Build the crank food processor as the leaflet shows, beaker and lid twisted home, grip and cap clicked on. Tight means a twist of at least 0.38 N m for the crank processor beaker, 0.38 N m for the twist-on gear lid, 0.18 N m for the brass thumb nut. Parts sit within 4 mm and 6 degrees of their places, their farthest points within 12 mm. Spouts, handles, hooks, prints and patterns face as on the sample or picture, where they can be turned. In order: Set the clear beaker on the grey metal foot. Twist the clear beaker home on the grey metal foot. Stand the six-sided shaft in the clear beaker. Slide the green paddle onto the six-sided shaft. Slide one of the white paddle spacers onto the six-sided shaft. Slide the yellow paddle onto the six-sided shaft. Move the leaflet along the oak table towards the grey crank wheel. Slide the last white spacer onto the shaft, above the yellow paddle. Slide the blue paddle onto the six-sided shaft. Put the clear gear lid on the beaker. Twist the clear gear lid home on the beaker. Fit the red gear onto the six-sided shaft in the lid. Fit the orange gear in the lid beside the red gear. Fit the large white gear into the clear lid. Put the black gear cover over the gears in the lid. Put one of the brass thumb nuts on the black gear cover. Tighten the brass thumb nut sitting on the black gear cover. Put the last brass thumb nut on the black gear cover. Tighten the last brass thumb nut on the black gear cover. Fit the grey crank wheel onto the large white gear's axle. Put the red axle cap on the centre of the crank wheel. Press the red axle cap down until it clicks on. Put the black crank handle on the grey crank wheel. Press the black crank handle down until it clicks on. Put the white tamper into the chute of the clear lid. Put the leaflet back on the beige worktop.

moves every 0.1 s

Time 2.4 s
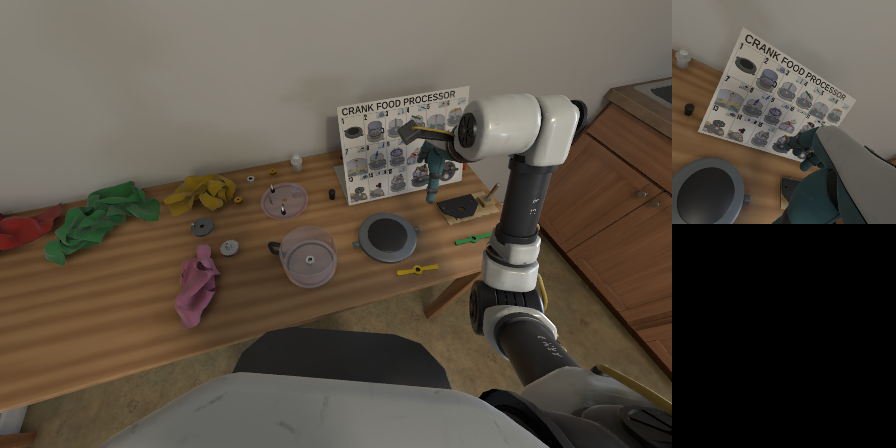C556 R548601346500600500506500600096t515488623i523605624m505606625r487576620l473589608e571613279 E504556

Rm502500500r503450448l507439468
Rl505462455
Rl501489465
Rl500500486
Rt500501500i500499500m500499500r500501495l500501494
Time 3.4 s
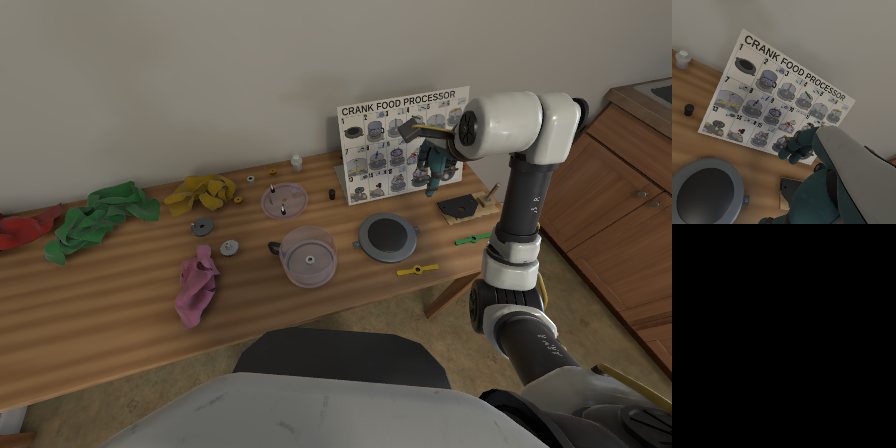C556 R548600347500600500506500600065t515506624i524585625m506588625r490540566l478539560e571613280 E504556

R499498499t500512500i500488500m500488500
Rt500512500i500495500m500488500
Ri500495500m500495500
Rt500502500i500496500m500495500
R499497499i500499500m500499500
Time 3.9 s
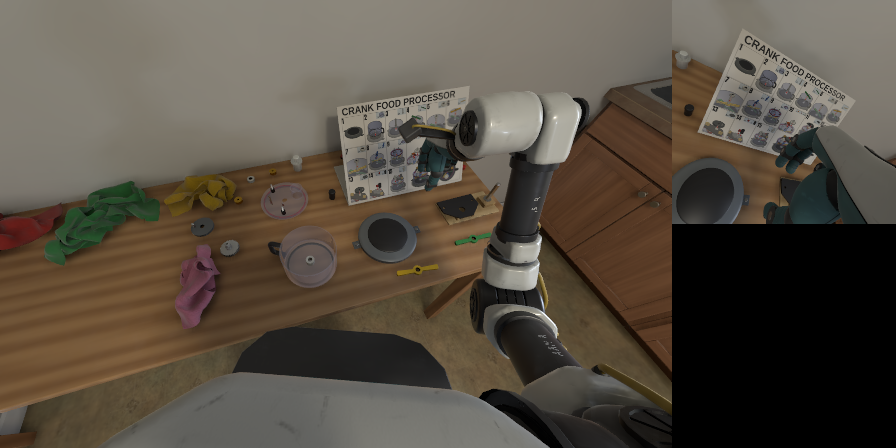C556 R548600347500600500506500600041t515519624i524574625m506575625r490540566l478539560e572613280 E504556

R498493499t501513497i499493499m500491498r500500498l500501498e503494499
R498488499501500500500t500502500i500499500m500498500r500500499l500500499e503489498
R498486499r500500501e503487498
R499492499r500500501l501500501e503492498
hold
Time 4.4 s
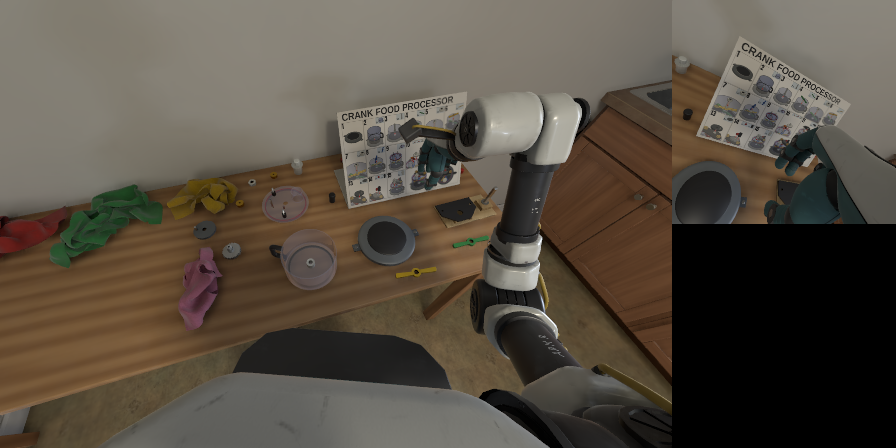C556 R548600347500600501506499600037t515521624i524573625m506573625r490540566l479539559e572613280 E504556

hold
hold
hold
hold
B499499502
B495496509
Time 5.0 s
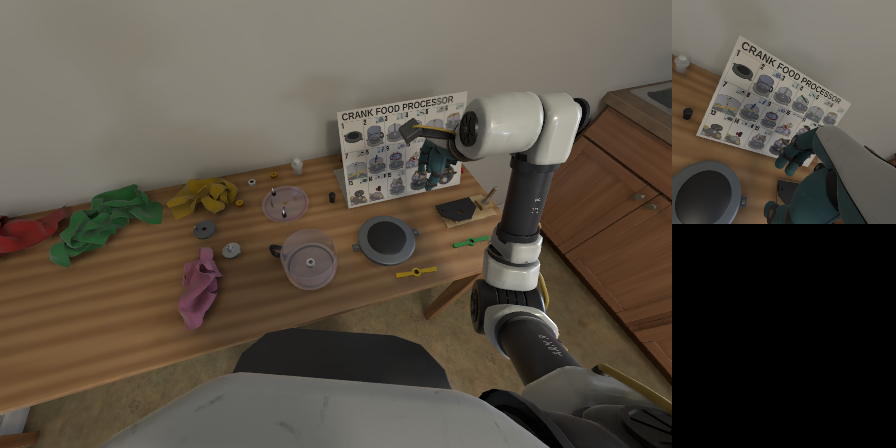C556 R548600347500600501506499600037t515521625i524573625m506573625r490540566l479539560e572613280 E504556

B490491520
B485485532
B480480542
B476475551
B473472557
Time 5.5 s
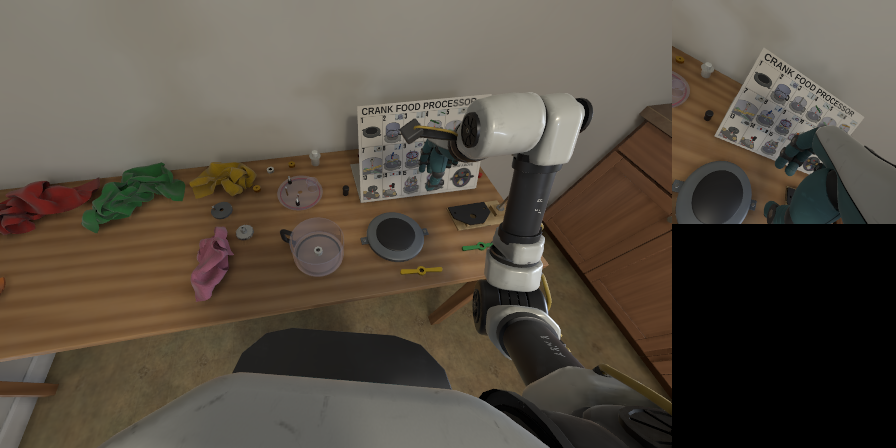C556 R549600346500600501506499600037t515521625i524573625m506573625r490540566l479539560e573613279 E504556

B471469563
B470468566
B469467568
B469467568
B470468565
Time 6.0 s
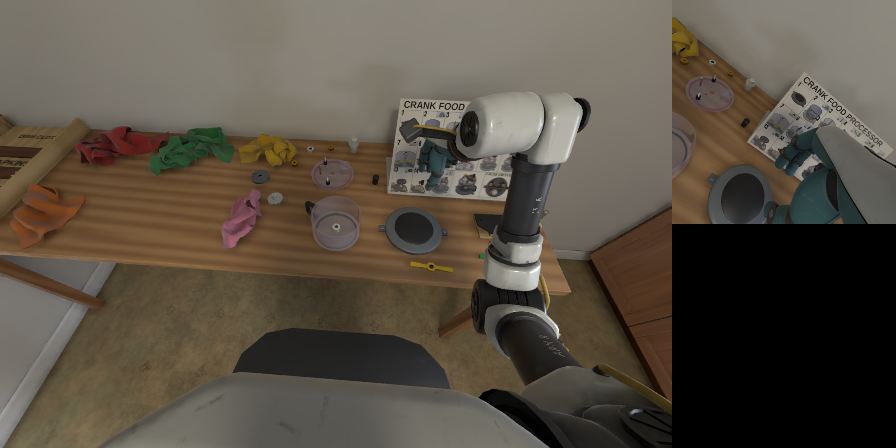C556 R548600347500600501506499600037t515521625i524573625m506573625r490540566l479539560e572613280 E504556

B471470562
B474473556
B478476549
B482481539
B486487528
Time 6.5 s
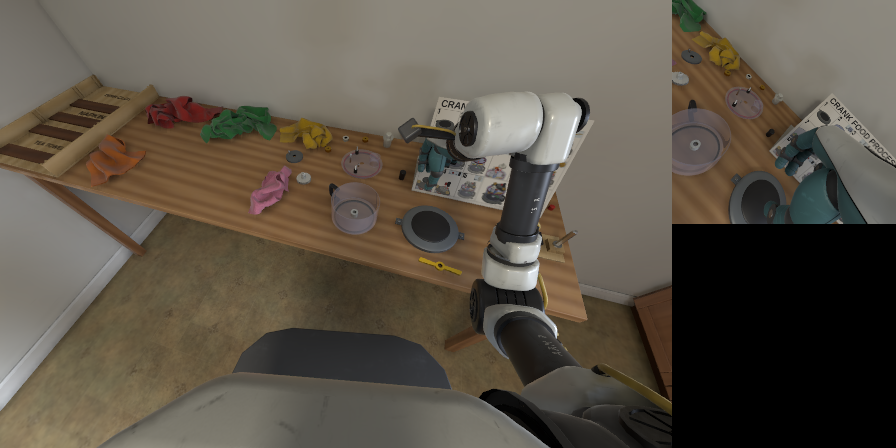C556 R548599347500600501506499600037t515521625i524573625m506573625r490540566l479539560e571613281 E504556

B492492517
hold
hold
hold
hold
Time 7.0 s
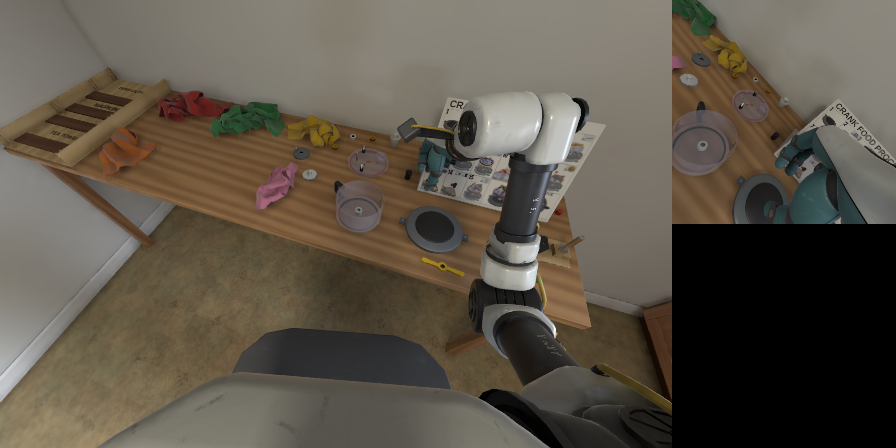C556 R548600347500600501506499600037t515521625i524573625m506573625r490540566l479539560e571613280 E504556

hold
hold
hold
hold
hold
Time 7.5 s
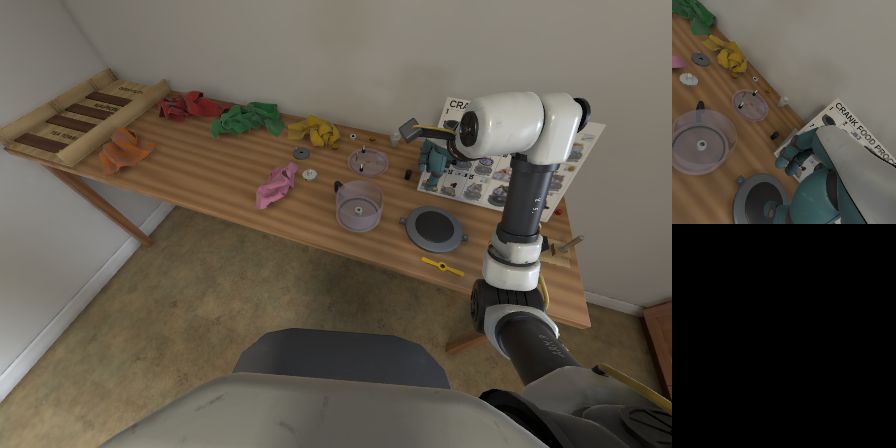C556 R548600347500600501506499600037t515521625i524573625m506573625r490540566l479539560e572613280 E504556

hold
hold
R498499498500500501500
R497500498500500502500
R496501497500500503500
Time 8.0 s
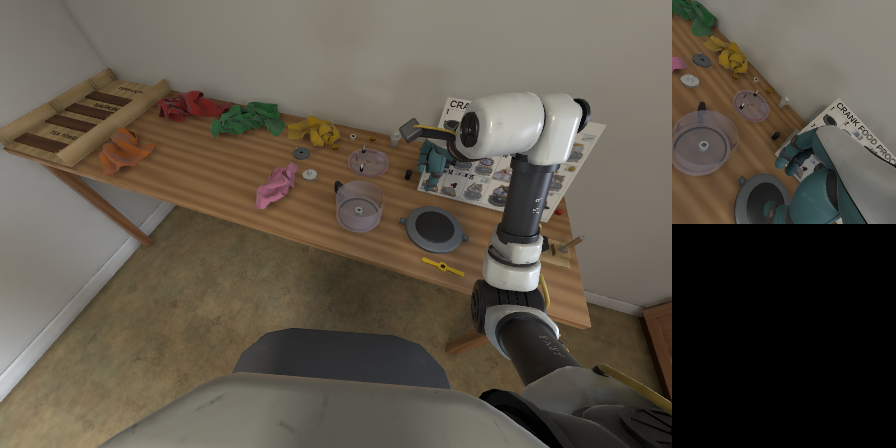C556 R548600347498600501506500600037t515521625i524573625m506573625r490540566l479539560e572613280 E504556

R495502496500500504500
R495503495499501505500
R494503495499501506500
R492503494499501507500
R491504493499500509500
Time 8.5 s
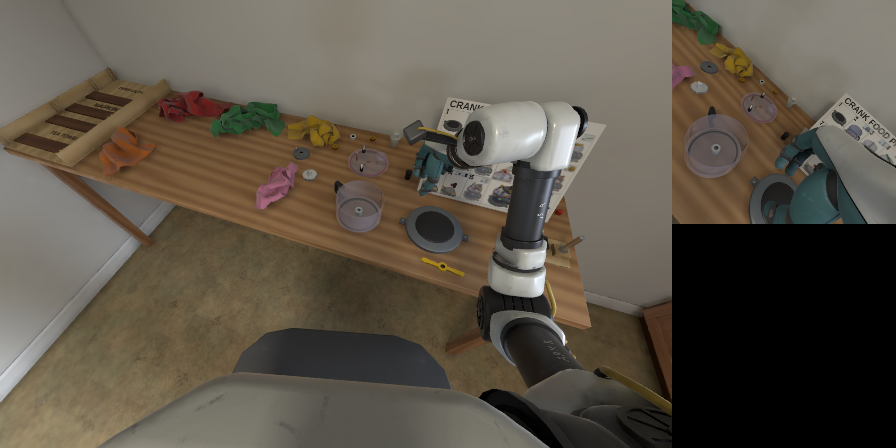C556 R545602345489599499507502600037t515521625i524573625m506573625r490540566l479539560e574614277 E504556

R491504492498501510500
R490504490497501511500
R489504489496502512500
R488504487496502514500
R488503486495502515500
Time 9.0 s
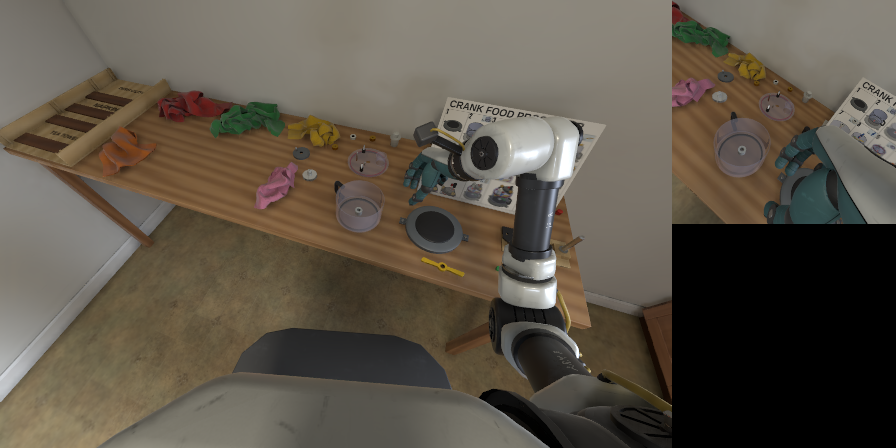C556 R540605340469595495509509599037t515521625i524573625m506573625r490540566l479539560e579615272 E504556

R487502484494503516500
R487501483492503517500
R487500481491504518500
R487498480489505519500
R488496479487505520500
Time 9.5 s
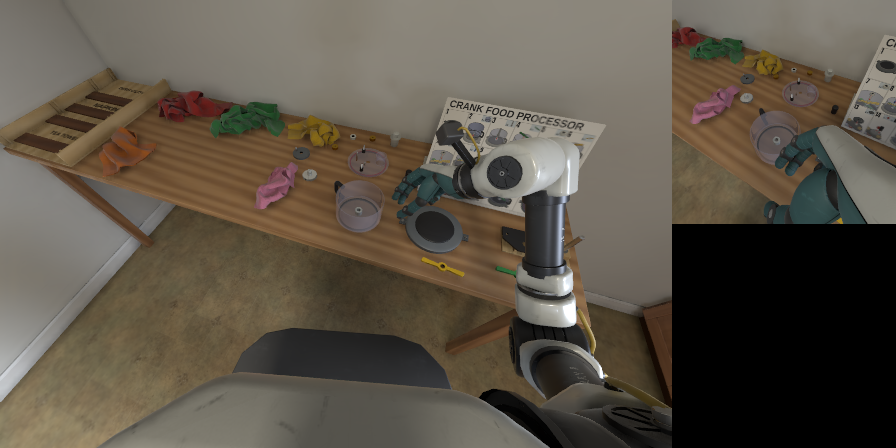C556 R533605330441579485510526596037t515521625i524573625m506573625r490540566l479539560e585616264 E504556

R489494478485505522500
R490491477484506523500
R491488477482507522500
R492486477479508523500
R494483478477508524500
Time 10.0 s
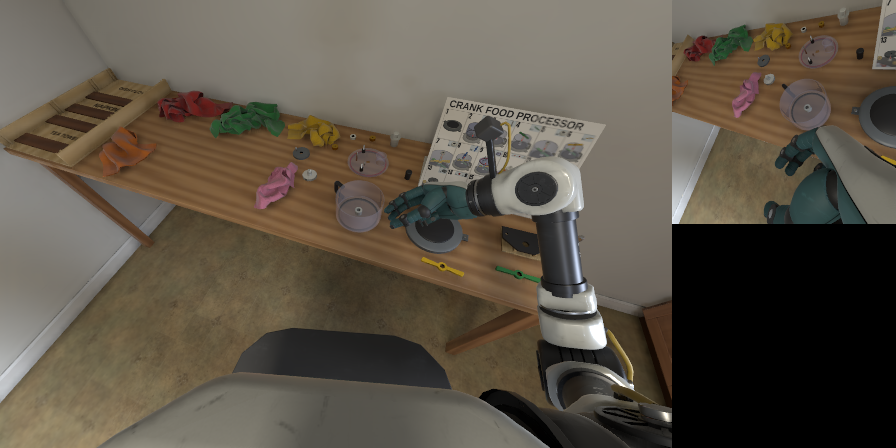C556 R527599318414544475505557582037t515521625i524573625m506573625r490540566l479539560e593615254 E504556

R497481479474508524500
R499478481472508524500
R502476484469509524500
R505475486467509524500
R508474489465508523500
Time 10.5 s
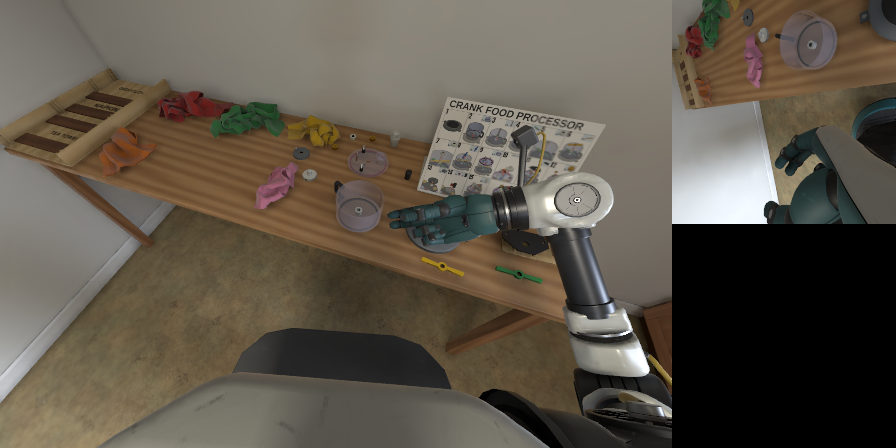C556 R527586310402492481484588545037t515521625i524573625m506573625r490540566l479539560e601611244 E504556

R511474492462508523500
R514474495460508522500
R516476498459507521500
R518477500457505521500
R519479501455503520500
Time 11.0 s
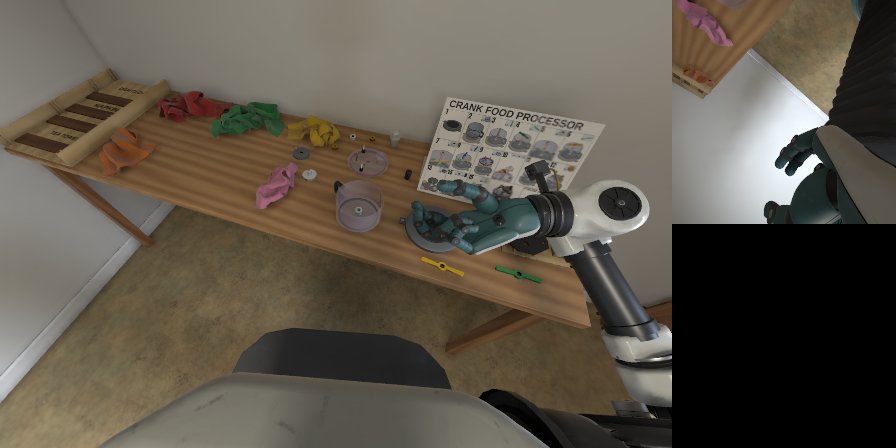C556 R536572309413453516451586483037t515521625i524573625m506573625r490540566l479539560e610602235 E504556

R519482502454501518500
R519484502453499516500
R518485502451497515500
R516486502451495514500
R514486502451493513500
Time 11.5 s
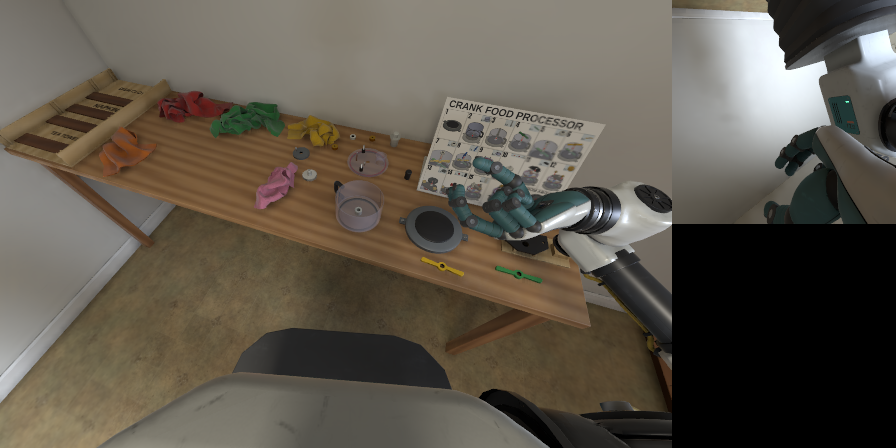C556 R547565311424462553436529429037t515521625i524573625m506573625r490540566l479539560e619587229 E504556

R511487503450492512500e517456497
R509487503450491512500e518452502
R507487505451490512500e513453505
R506488507452490512500e509460509
R504489509451489512500e506460512
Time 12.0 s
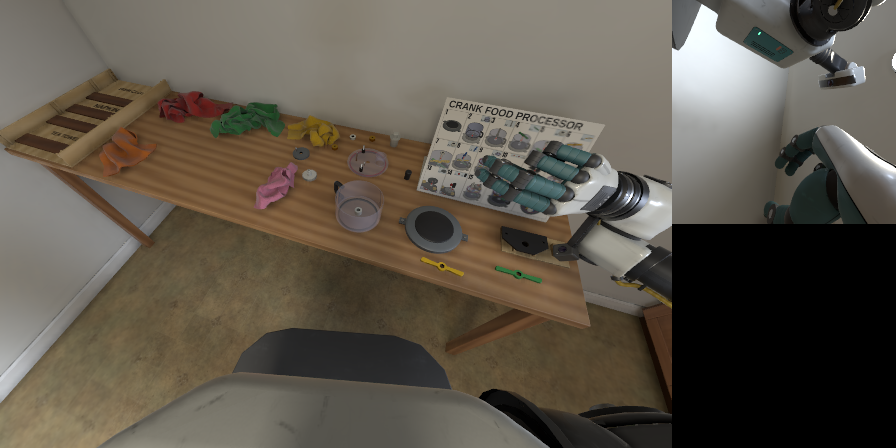C556 R552561313418499558451449430037t515521625i524573625m506573625r490540566l479539560e626564230 E504556

R503490512452490512500
R501491515452490512500
R500493517453491513500
R499495518454492513500
R499497520456493513500
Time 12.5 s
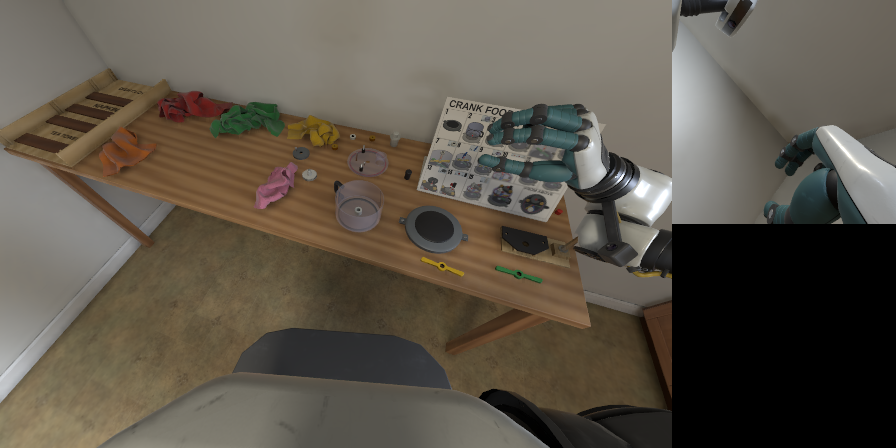C556 R553558319407520532476403490037t515521625i524573625m506573625r490540566l479539560e627543240 E504556

R498499521457493514500
R497502523457494514500
R497505523459495514500
R497507523461496514500
R496510523462497514500
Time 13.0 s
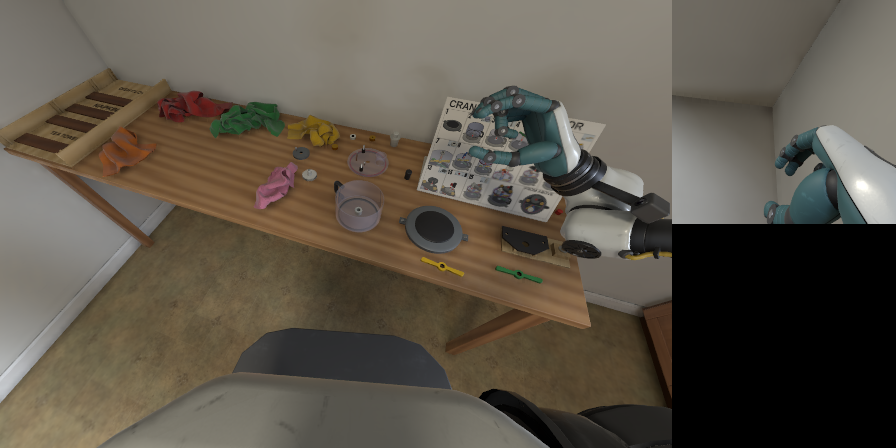C556 R552559329401510508496419559037t515521625i524573625m506573625r490540566l479539560e621529254 E504556

R496512522464498513500
R496514522466499513500
R497516520468500513500
R496518519469501513500
R497519517471502513500
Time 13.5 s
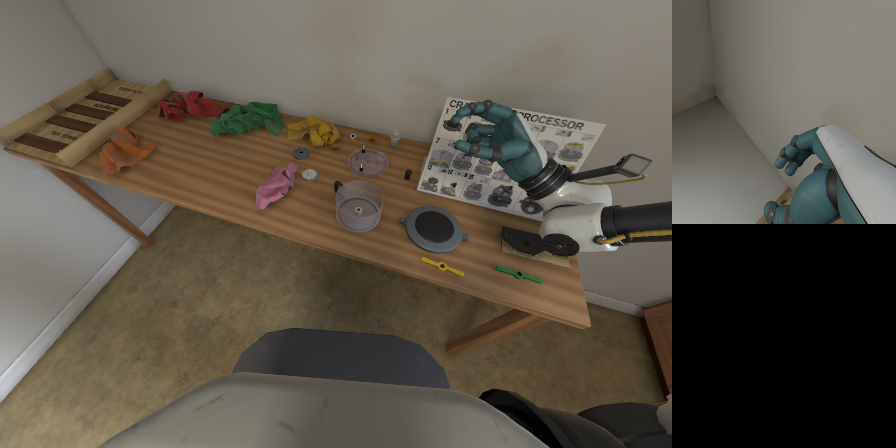C556 R551567340401490506509468594037t515521625i524573625m506573625r490540566l479539560e613521268 E504556

R497519516473503512500
R497519514475503511500
R497519512477503510500
R498519510479504510500
R498518508481504509500
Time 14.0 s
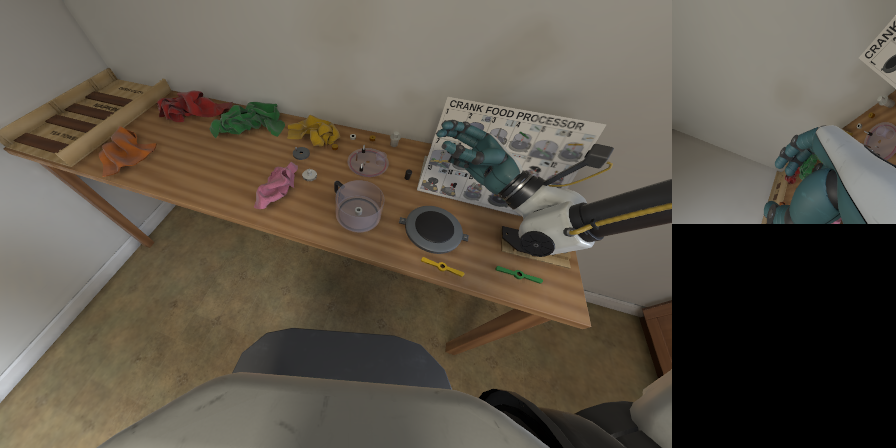C556 R551577348405475519516514598037t515521625i524573625m506573625r490540566l479539560e604518279 E504556

R498518507483504508500
R498516506485504507500
R498515505486504506500
R499513503488504506500
R499512502490504505500
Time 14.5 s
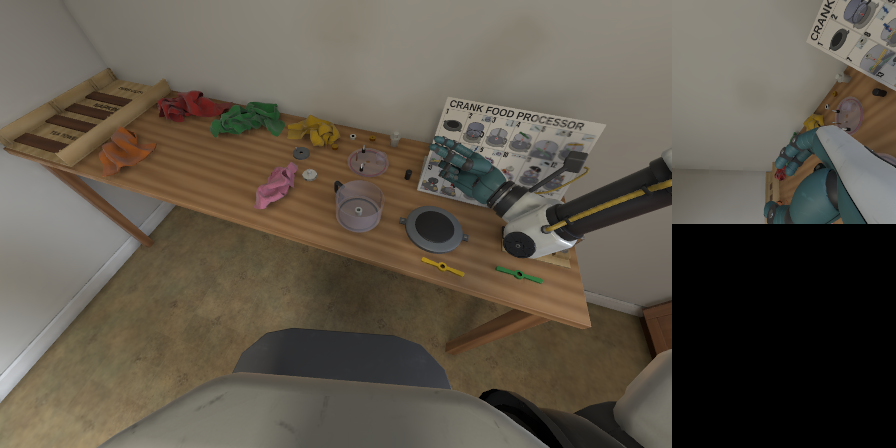C556 R551586351410470533519542589037t515521625i524573625m506573625r490540566l479539560e598517287 E504556

R499510501491503504500
R498508501492502503500
R498505500494502503500
R499504500496502502500
hold
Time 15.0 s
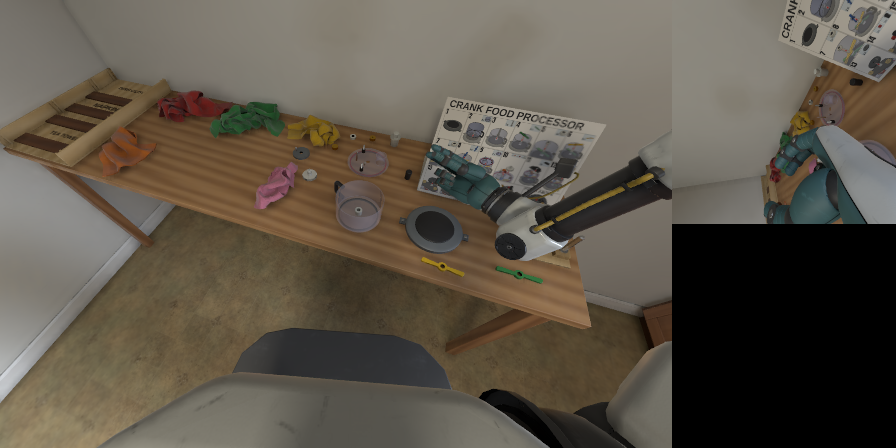C556 R551590353414469541520554582037t515521625i524573625m506573625r490540566l479539560e594518290 E504556

hold
R498499499500500500500
hold
hold
R499498499
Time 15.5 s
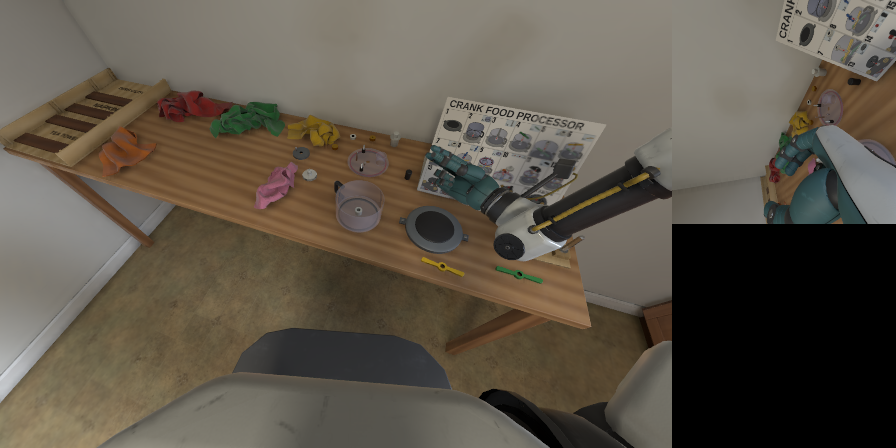C556 R551591353414469541520554582037t515521625i524573625m506573625r490540566l479539560e594518290 E504556

hold
hold
R500497500501500498500
R502497500502500497500
R505496501502500496500
